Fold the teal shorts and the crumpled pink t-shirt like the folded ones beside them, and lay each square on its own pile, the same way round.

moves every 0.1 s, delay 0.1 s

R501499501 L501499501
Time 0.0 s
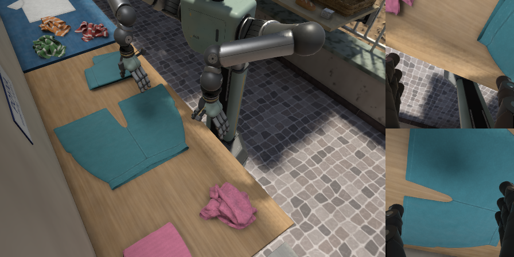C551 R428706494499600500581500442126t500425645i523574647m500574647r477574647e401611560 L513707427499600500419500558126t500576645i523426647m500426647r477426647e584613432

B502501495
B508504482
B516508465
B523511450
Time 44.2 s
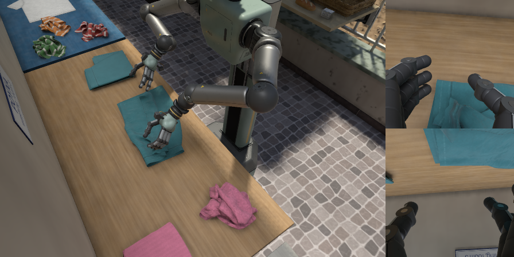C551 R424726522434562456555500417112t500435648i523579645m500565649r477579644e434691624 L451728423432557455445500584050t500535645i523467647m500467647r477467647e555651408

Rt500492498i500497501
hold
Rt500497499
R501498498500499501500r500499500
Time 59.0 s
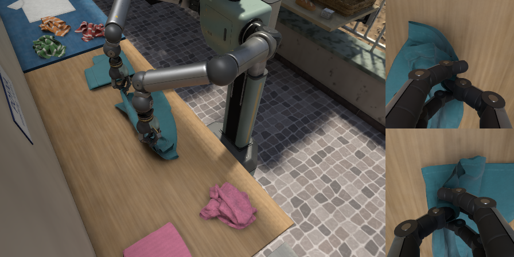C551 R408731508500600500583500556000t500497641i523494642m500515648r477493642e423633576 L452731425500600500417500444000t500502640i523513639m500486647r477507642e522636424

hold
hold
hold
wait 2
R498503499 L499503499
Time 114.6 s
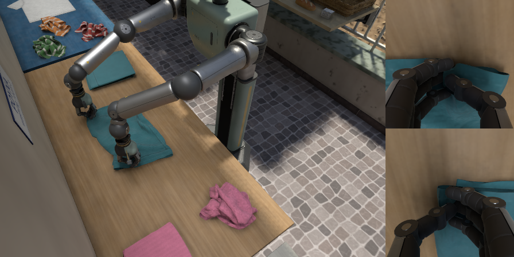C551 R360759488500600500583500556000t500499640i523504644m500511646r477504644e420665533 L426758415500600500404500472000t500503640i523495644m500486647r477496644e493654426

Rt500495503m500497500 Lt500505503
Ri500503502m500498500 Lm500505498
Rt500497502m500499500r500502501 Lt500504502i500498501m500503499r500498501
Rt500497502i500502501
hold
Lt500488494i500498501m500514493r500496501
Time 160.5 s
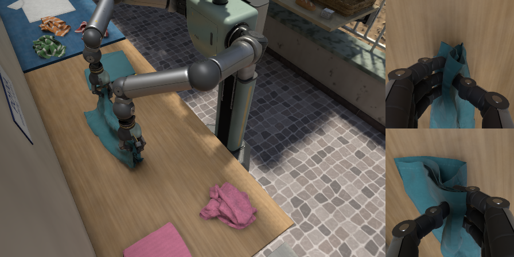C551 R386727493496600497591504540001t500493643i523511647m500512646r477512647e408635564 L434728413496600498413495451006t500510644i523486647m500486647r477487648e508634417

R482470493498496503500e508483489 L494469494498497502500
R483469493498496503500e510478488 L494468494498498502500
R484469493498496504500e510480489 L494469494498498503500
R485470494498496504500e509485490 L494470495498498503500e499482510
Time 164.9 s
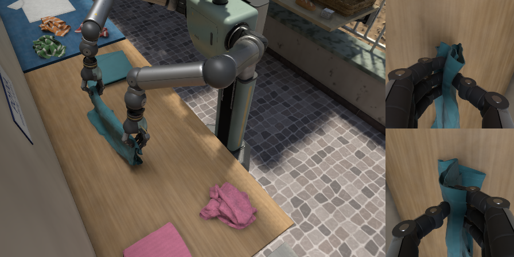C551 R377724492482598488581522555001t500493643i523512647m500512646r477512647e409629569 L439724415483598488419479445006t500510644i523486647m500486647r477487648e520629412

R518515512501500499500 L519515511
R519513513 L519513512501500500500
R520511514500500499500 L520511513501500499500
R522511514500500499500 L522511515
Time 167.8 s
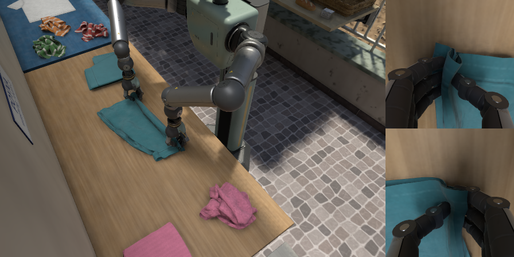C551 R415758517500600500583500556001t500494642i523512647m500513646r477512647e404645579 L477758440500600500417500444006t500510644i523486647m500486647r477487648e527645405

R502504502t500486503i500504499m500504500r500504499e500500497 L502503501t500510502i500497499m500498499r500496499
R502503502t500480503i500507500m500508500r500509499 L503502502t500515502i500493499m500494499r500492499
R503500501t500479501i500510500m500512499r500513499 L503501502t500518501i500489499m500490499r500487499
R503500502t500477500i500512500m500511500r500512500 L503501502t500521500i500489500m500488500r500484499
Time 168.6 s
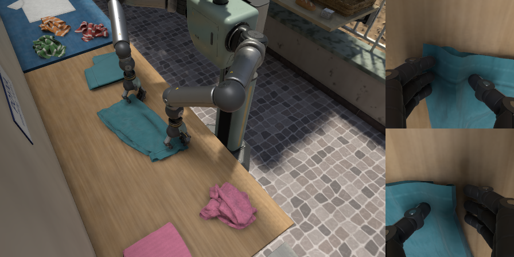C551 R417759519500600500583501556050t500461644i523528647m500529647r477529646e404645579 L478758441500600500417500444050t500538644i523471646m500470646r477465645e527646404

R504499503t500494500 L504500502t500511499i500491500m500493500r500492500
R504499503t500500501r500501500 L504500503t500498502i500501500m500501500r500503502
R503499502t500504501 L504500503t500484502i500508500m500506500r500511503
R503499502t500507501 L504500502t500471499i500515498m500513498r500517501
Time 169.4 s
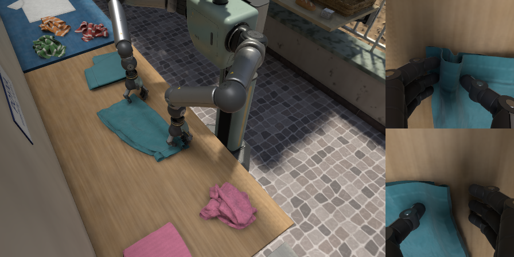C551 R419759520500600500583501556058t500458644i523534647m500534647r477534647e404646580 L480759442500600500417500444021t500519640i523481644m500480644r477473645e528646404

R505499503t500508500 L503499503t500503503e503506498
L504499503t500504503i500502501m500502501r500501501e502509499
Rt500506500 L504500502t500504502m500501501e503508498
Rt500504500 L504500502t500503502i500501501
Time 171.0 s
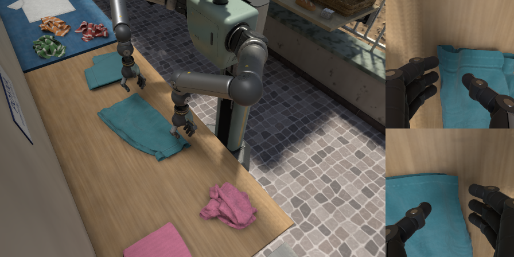C551 R417739522500600500583500556051t500465645i523534647m500534647r477534647e406634587 L486738441499600500417499444035t500527645i523475646m500475647r477474646e540636402

R488480500 L508481491t500509500r500492500e516493499
R489484500 L507484492
R491487500 L505487493m500498500
R495493501 L503493496
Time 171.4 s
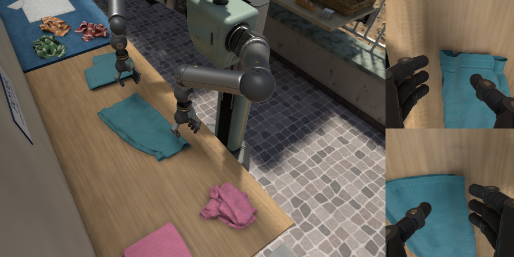C551 R412730521500600500583500556051t500465645i523534647m500534647r477534647e408629590 L489730437499600500417500444058t500538645i523463646m500463647r477463646e548633402

hold
hold
hold
hold
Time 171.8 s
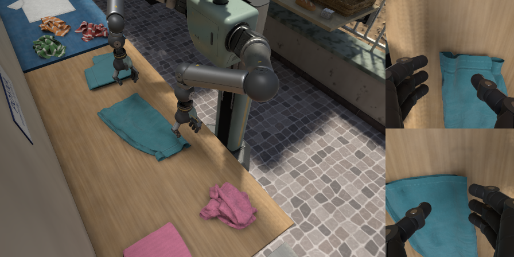C551 R410728521500600500583500556051t500465645i523534647m500534647r477534647e408629590 L489728436500600500417500444059t500539645i523462646m500462647r477463646e549632402

B500499501
L501499501 B501493508
B501480521
B502466537
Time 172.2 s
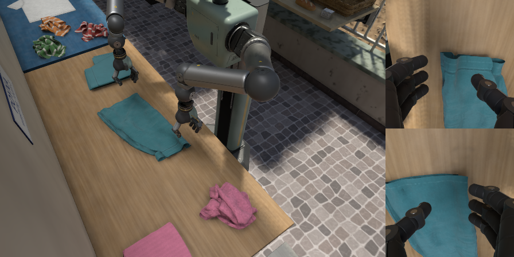C551 R410728520499600500581500558051t500465645i523534647m500534647r477534647e404629590 L491729437499600500419500442059t500539645i523462646m500462647r477463646e551632405

B503454550
B505446559
B505441564
B505440565
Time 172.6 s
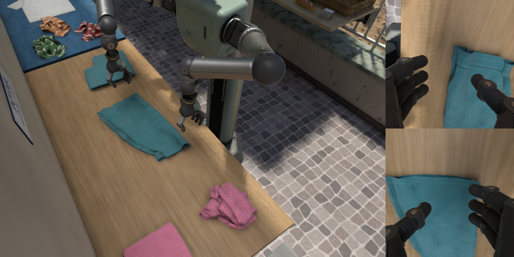C551 R400728517500600499570500571051t500465645i523534647m500534647r477534647e384629583 L494728449500600500430500429059t500539645i523462646m500462647r477463646e559632427

B506441565
B505448558
B504457548
B502468536
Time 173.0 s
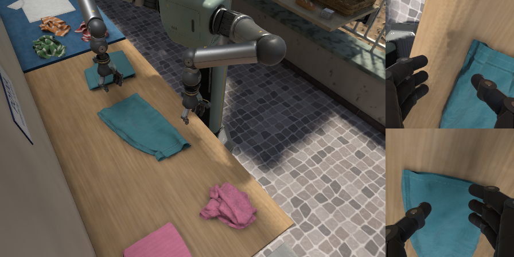C551 R392729510500600500558500582051t500465645i523534647m500534647r477534647e368629575 L496728459500600500442500418059t500539645i523462646m500462647r477463646e564632445

B501482521
hold
hold
hold
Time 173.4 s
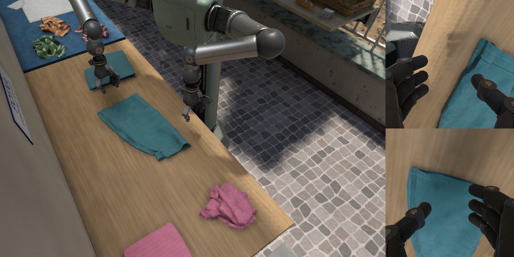C551 R390729508500600500553500584051t500465645i523534647m500534647r477534647e360629570 L497728462500600500447500415059t500539645i523462646m500462647r477463646e566632455

hold
hold
R501500497500497500500t500499500i500501500m500501500r500501500 L497499503500498500500
R505500491500494500500t500495500i500504500m500504500r500504500 L497499504500496500500
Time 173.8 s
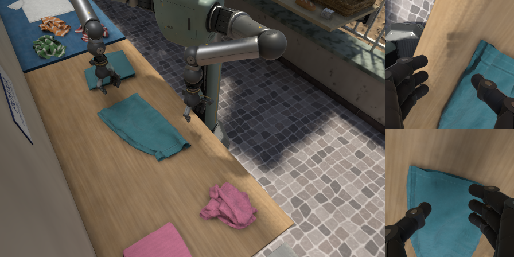C551 R391728508500600500553500585051t500465645i523534647m500534647r477534647e361629570 L497728461500600500447500415059t500539645i523462646m500462647r477463646e566632455

R507499487500493500500 L497499503500495500500
R508499485500492500500 L497500504500494500500
R509500484500490500500t500498500 L496500505500493500500
R509501483499489500500 L495499505500492500500
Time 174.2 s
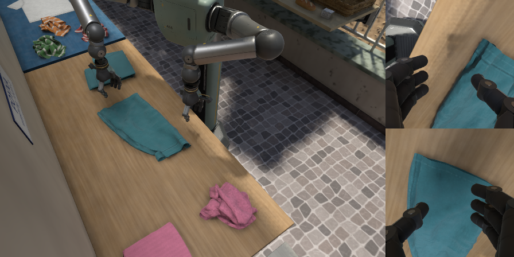C551 R393729501500600500543500590058t500461645i523537647m500537647r477537647e363628564 L495729463500600500454500411059t500539645i523462646m500462647r477463646e564632454

R508501482499489500500 L495499505500492500500
R509500482500488500500 L494499506500492500500
R510501482500487500500 L494499506500491500500
R510502481500487500500 L494499506500490500500
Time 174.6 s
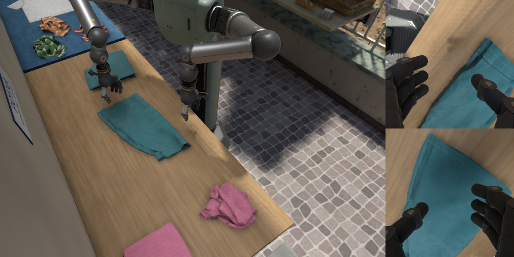C551 R397729493500600500526500597059t500461645i523537647m500537647r477538647e367628556 L493728465500600500466500406059t500539645i523462646m500462647r477463646e561632453

R509503481499486500500 L493500507500490500500
R509504481499485500500 L492500507500490500500
R509505482500485500500 L492499507500489500500
R509505483500485500500e515499481 L492498507500489500500
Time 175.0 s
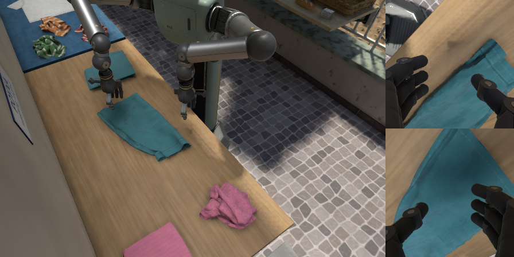C551 R402731484500600500504500600059t500461645i523537647m500537647r477538647e372628548 L489729467500600500481500402059t500539645i523462646m500462647r477463646e557632452

R509506484499484500500 L493499507500489500500
R508506484499484500500 L493500508499489500500e487496499
R508507486500485500500 L492500508499489500500
R507508488500485500500 L492499507500489500500
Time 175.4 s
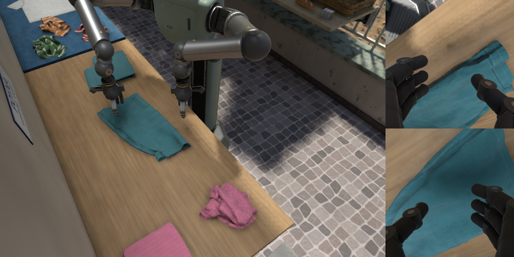C551 R405734477500600500481500598059t500461645i523537647m500537647r477538647e378628540 L486729470500600499498499400059t500539645i523462646m500462647r477463646e552631452

R507509489499485500500 L492499507501489500500
R507509489499485500500 L493499507500489500500
R506509490500485500500 L493499507500490500500
R505510492500486500500 L493499506500491500500
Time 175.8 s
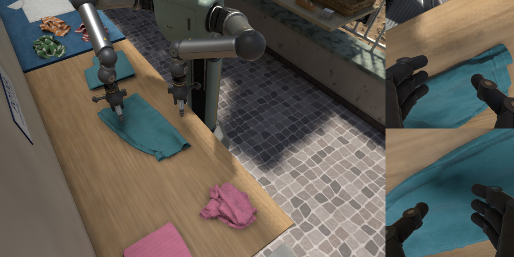C551 R409739471500600500456500590059t500461645i523537647m500537647r477538647e385631533 L482728473500600500516500401059t500539645i523462646m500462647r477463646e546631451

R505513493499488500500 L493499506500491500500
R505517494499491500500 L493499506500491500500
R504523496500493500500 L494499506500491500500e491496501
R503528498500494500500 L495499505500492500500e491493502
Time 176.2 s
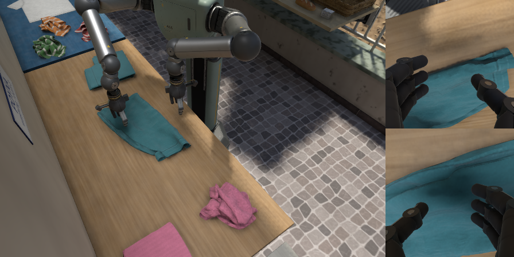C551 R411747468500600500443500582059t500461645i523537647m500537647r477538647e388636529 L479728475500600500530500404059t500539645i523462646m500462647r477463646e542630451

R502527499499496500500e500526493 L495499505500493500500e492493502
R500523500499498500500e498525496 L496500505500494500500e492494502
R499520502 L496500505499495500500e493496501
R500516502 L496499504500495500500e495499500
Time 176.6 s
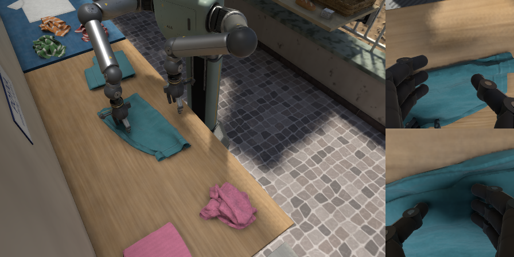C551 R411757467500600500440500580059t500461645i523537647m500537647r477538647e388643527 L477729476500600500538500407059t500539645i523462646m500462647r477463646e540627452

R501509501 L498499502500497500500
L500499501
Ri500501500m500501501
R500505502
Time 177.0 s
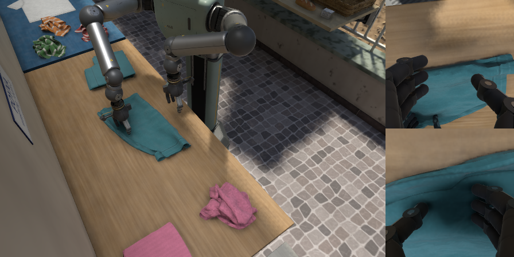C551 R411759467500600500440500580059t500461645i523538646m500538646r477538646e389645526 L477728477500600500541500409059t500539645i523462646m500462647r477463646e538627452

R500505502m500501501
Rt500499500r500501501
hold
L500499500
hold
Ri500501501m500502501
Rt500498500
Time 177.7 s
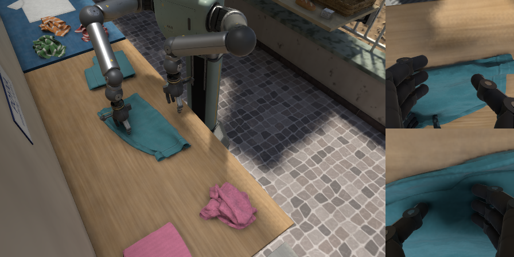C551 R411759467500600501440499580059t500461645i523538647m500538646r477538646e389645526 L477728476500600500541500409059t500539645i523462646m500462647r477463646e539627452

hold
Rt500503500i500497500m500497501r500497500 L499500501
Rt500507500i500493500m500493500r500493500
Rt500510500i500490500m500490500r500490500
Rt500512500i500488500m500488500r500488500
Rt500512500i500488500m500488500r500488500
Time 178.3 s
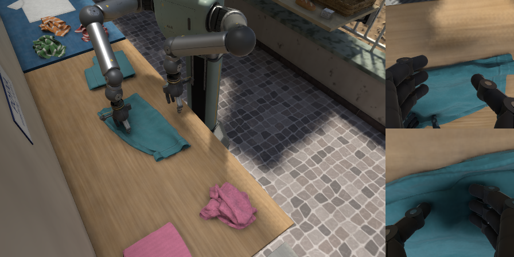C551 R411759467499600501440499580049t500466645i523533647m500533646r477533646e389645526 L477728477500600500541500409059t500539645i523462646m500462647r477463646e538627452

Rt500512500i500487500m500489500r500488500
Rt500512499i500487499m500489500r500488500
Rt500513499i500488499m500489500r500488500
Rt500511500i500494500m500490501r500489500
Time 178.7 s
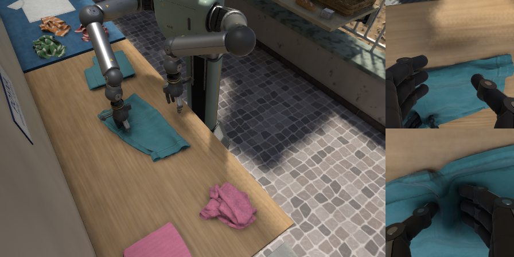C551 R411759467500600500440500580027t500476645i523519647m500521646r477522647e389645526 L477728476500600500541500409059t500539645i523462646m500462647r477463646e538627452

Rt500505500i500495500m500496501r500501500
Rt500502499i500499500m500500501r500499500
Rt500514494i500492497m500493497r500492497
Rt500526488i500486495m500486495r500485496
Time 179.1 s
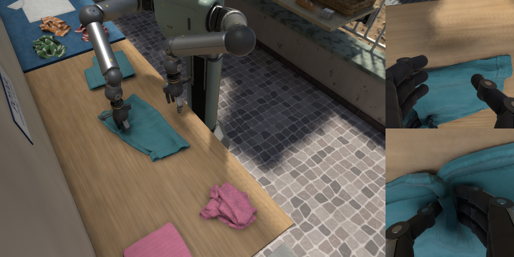C551 R411758467500600500440500580020t500481645i523515647m500518647r477519646e388645526 L477728477500600500541500409059t500539645i523462646m500462647r477463646e538627452

Rt500532482i500482493m500482493r500480493
Ri500486494r500484494
Rt500521487i500489495m500485495
Rt500519490i500491496m500486496r500489496
Rt500517491
Ri500492497m500487496r500490497
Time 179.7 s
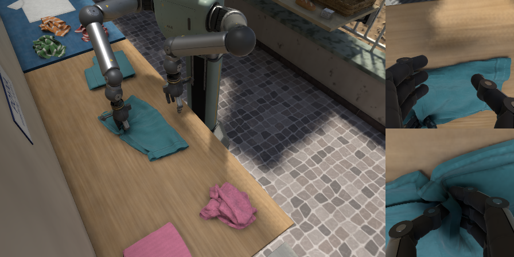C551 R411759467500600500440500580006t500491642i523508644m500515645r477511645e388645526 L477728476500600500541500409059t500539645i523462646m500462647r477463646e538627452

Rt500516492
Rm500488496r500491497
Rt500515493i500493497
Rt500514493m500489497r500492497
hold
Rt500513494i500494498
Rt500512494m500490497r500493498
hold
Rt500512495i500495498
Rt500511495
Rm500491498
Rr500494498
Rt500510495
Rt500510496
hold
Ri500496498
Rt500513495i500503502m500483492r500500501
hold
hold
Rm500483492
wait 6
R498502501
R496498499
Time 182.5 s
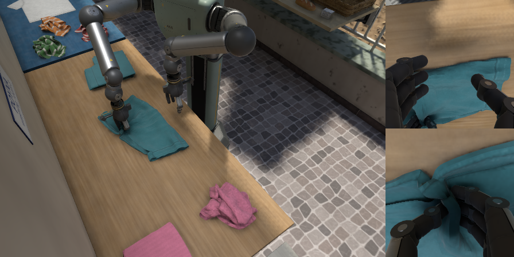C551 R411759467500600500440500580005t500491643i523510646m500514645r477513646e388645526 L477728476500600500541500409059t500539645i523462646m500462647r477463646e538627452

R494496498
R492494497 L500499501
R491495496m500483492r500497500
R490497495
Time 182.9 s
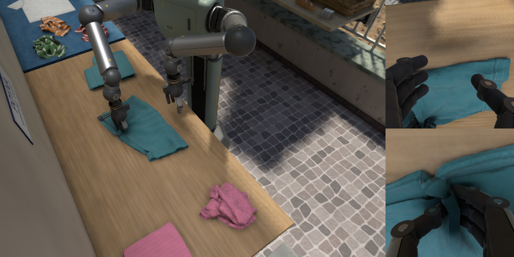C551 R409757466500600500440500580004t500492643i523512647m500514645r477514647e388645526 L477729476500600500541500409059t500539645i523462646m500462647r477463646e539627452

R489499494
R488499492e504508496
R487499492e502512497
R486499492
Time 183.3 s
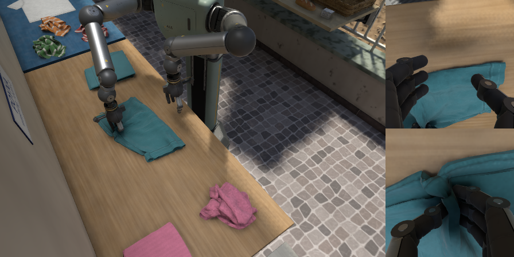C551 R404757462500600500440500580004t500492643i523512647m500514645r477514647e389647526 L477728476500600500541500409059t500539645i523462646m500462647r477463646e539627452

R485500491
R484499490
R485499490e508511494
R485499490e507514494
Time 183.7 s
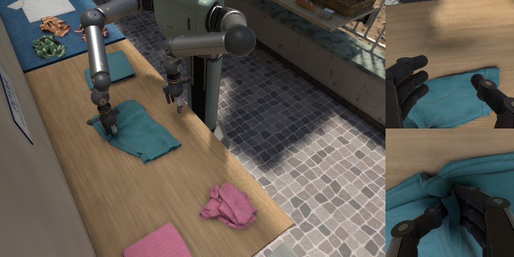C551 R398757458500600500440500580004t500492643i523512647m500514645r477514647e390648525 L477728476500600500541500409059t500539645i523462646m500462647r477463646e539627452

R485500491e508512493
R485499491e511509492
R487500492e512509491
R487499492e513511491
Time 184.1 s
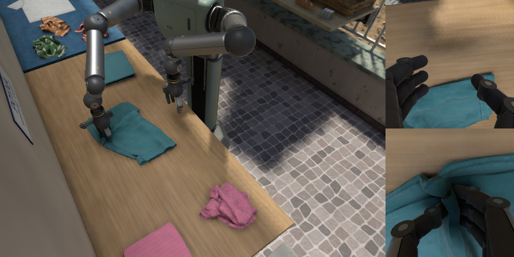C551 R391757452501600500440500580004t500492643i523512647m500514645r477514647e394653522 L477729476500600500541500409059t500539645i523462646m500462647r477463646e539627452

R489499493e514514493
R491499495e512514492
hold
R499499501
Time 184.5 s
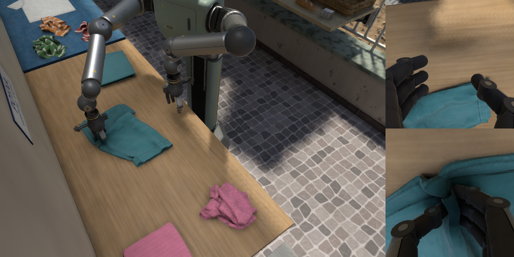C551 R387756449501600500440500580004t500492643i523512647m500514645r477514647e398657520 L477729476500600500541500409059t500539645i523462646m500462647r477463646e539627452

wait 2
R500500502
Rt500492502i500502499m500500502r500500499 Lt500498500i500502500m500502500r500502500
Rt500486503i500506499m500504502r500504499 L499499498t500496500i500505500m500505500r500504500
R500499502t500481502i500511499m500509502r500509499 L497499495500499500500t500491499i500504500
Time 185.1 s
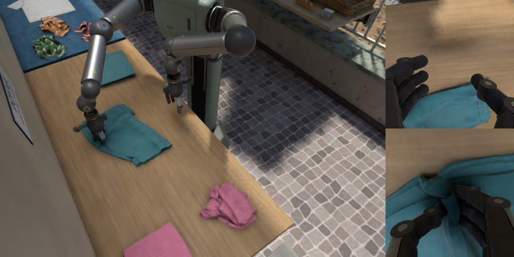C551 R387757449500600500440500580008t500489644i523513647m500514646r477514647e398657520 L477728476500600500541500409058t500539645i523463646m500463647r477463646e539627452

Rt500479501i500512500m500513501r500512499 L496500493t500499500i500501500m500501500r500501500
Rt500486500i500511500m500512500r500512500 L496500492500499500500t500499500i500501500m500501500r500501500
Rt500491499i500510500m500510499r500511500 L495500490500498500500i500501500m500501500r500501500
Rt500495499i500508500m500508499r500509500 L495500490
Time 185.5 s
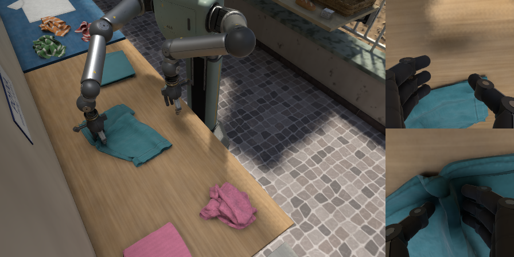C551 R386757449500600500440500580040t500469645i523526646m500527647r477526646e398657520 L475729472500600500542500409051t500535645i523466646m500466647r477466647e539627452

Rt500497500m500505500 L494501489499498500500i500501500r500501500
R500498502r500503500 L494501489499498500500
R501492502 L493501488500498500500
R501486503 L493502488500498500500
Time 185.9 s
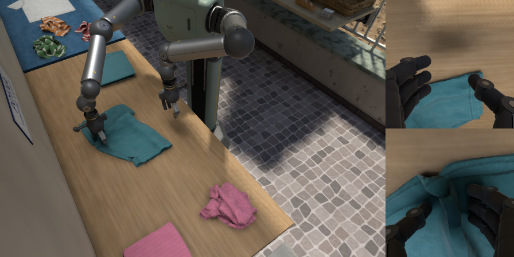C551 R386756449500600500440500580049t500466645i523532646m500533647r477533646e398657520 L473729467501600500545500411050t500535645i523466646m500467647r477466647e538628451

R501482503 L493502488500498501500
R501480503 L493502488499497501500
R502481504 L493503488499497500500e492501500
R501483507 L493503488500498500500e492501500
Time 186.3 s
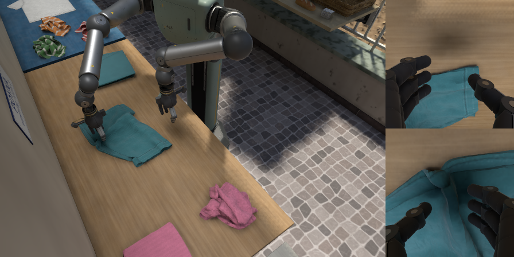C551 R387748449500600499440501580049t500466645i523532646m500533647r477533646e396652521 L469731461500600500549500413050t500535645i523466646m500467647r477466647e536630451

R501485515 L493503488500498500500
R501485523 L493504490500497500500
R501485531 L493505491499497500500
R501487535 L493504491499498500500
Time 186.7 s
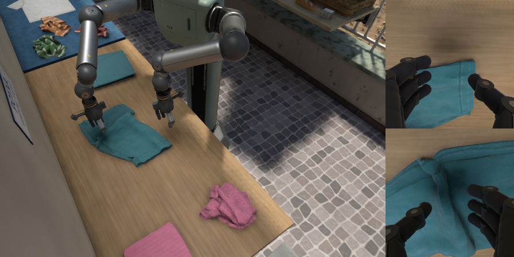C551 R387742456500600499440500580049t500466645i523532646m500533647r477533646e388645526 L466733455500600500552500414050t500535645i523466646m500467647r477466647e534631451

R501490537 L493505491500498500500
R502494536 L494507492
R503498532 L494508492
R504500530 L495509492499499500500
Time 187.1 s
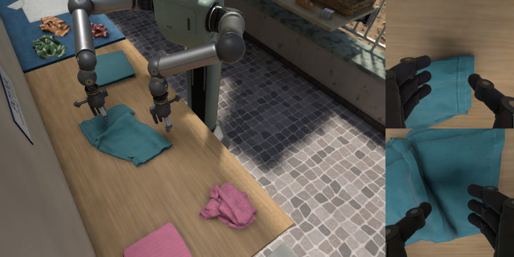C551 R387739471500600499440500580049t500466645i523532646m500533647r477533646e376640539 L463736451501600500554500416050t500535645i523466646m500467647r477466647e531633451

R504503528 L496510494
R505505528501501500500 L496511495
R505506526 L496510495500499501500
R505507524 L496510495
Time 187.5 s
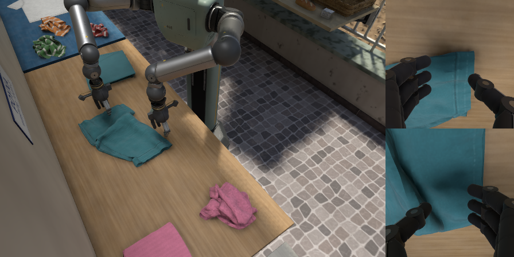C551 R389741483500600500440500580049t500466645i523532646m500533647r477533646e369639548 L461740448501600500555499416050t500535645i523466646m500467647r477466647e527636450

R505509522 L497510497
R504509520500501500500 L498508497
R504508517 L498507498500499500500
R504507514 L498506499
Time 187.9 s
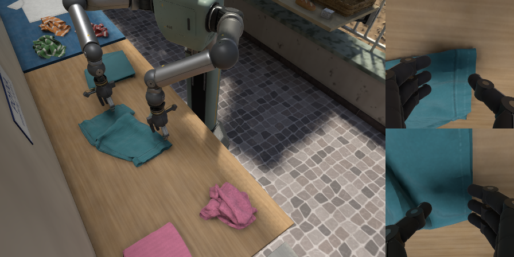C551 R390745492500600500441500581049t500466645i523532646m500533647r477533646e364641554 L460745446500600500555500417050t500535645i523466646m500467647r477466647e526639450

R502504508 L499503499
R501501504
R501499501
hold
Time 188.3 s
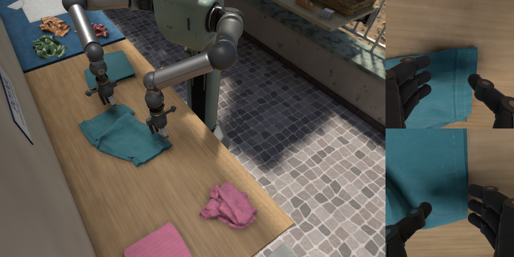C551 R391746495500600500441500581049t500466645i523532646m500533647r477533646e363643556 L459746445500600500556500417050t500535645i523466646m500467647r477466647e525640450

L501499501
hold
R501499500 L501499501
R502499500 L502499501
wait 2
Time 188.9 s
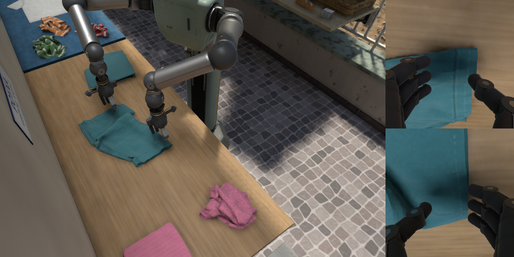C551 R391746494500600500441500581049t500466645i523532646m500533647r477533646e363642555 L459746446500600500556500417050t500535645i523466646m500467647r477466647e525640450

hold
R501503500 L500503500e495500501
R501507498 L499507499499499500500
R501511497 L499511498499498500500
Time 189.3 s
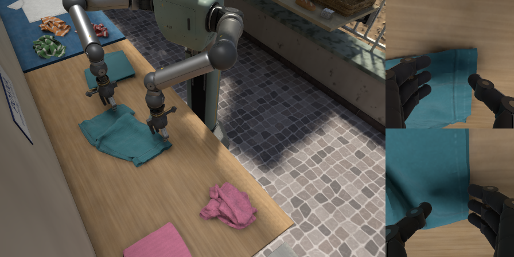C551 R391747494500600500441500581049t500466645i523532646m500533647r477533646e363643555 L459747445500600500556500417050t500535645i523466646m500467647r477466647e525640450

R502513497 L500513498500498500500
R502514498 L500515499
R502514499 L500515500500499500500
R501515500 L500515500
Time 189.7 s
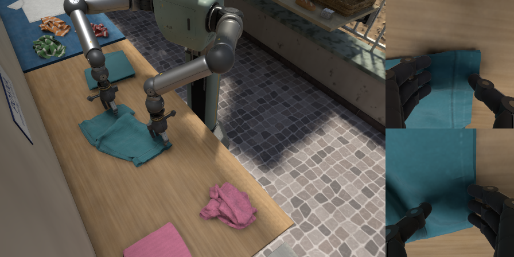C551 R392753493500600500441500581049t500466645i523532646m500533647r477533646e364646553 L459753444500600500558500419050t500535645i523466646m500467647r477466647e523643449

R501514501 L501514501
R500511501 L501512501
R500509501 L501509501
L501505501
